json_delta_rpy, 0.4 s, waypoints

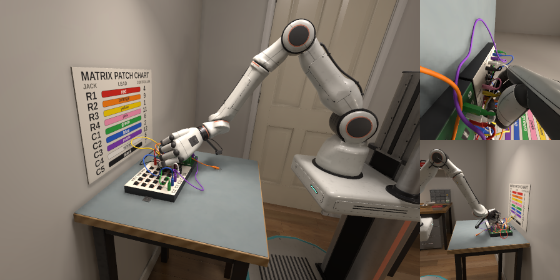R 749 -14 49, 83 -12 -54, 16 99 4, 0, tips 21 56 154, 26 79 158, 9 64 88, -15 62 79, -32 59 72. Base. Camera 557 677 413, 0 -94 -34, -100 -3 9

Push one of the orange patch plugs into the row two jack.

{"arm": {"position": {"x": -5.6, "y": -0.2, "z": -16.6}, "rotation": {"roll": -0.1, "pitch": 0.6, "yaw": 0.0}, "thumb": {"thumb_x": 7.2, "thumb_y": 23.8, "thumb_z": -14.4}, "index": {"index_x": 5.1, "index_y": -24.3, "index_z": -16.6}, "middle": {"middle_x": 0.0, "middle_y": -0.2, "middle_z": 0.2}, "ring": {"ring_x": -0.2, "ring_y": 0.1, "ring_z": -0.5}, "little": {"little_x": 0.5, "little_y": -0.2, "little_z": -0.5}}, "base": {"forward": 0.0, "left": 0.1, "turn_left": 0.0}}
